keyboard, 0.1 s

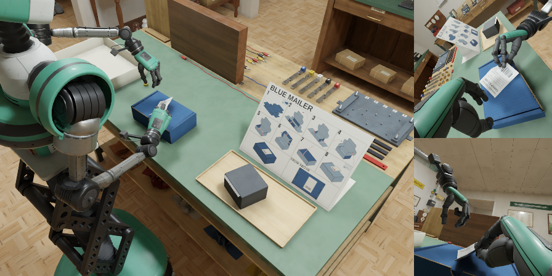R -196 914 1075, 1 42 91, 39 -84 38, 0, tips 14 38 125, 24 45 124, 6 49 123, -10 43 56, -22 42 51. L -247 873 1214, 0 100 0, -87 -1 49, 32, tips 15 -23 125, 24 -70 126, 6 -70 125, -10 -40 66, -21 -39 60. Base. Camera 1847, 0 71 71, 100 0 0

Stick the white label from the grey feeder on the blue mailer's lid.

-
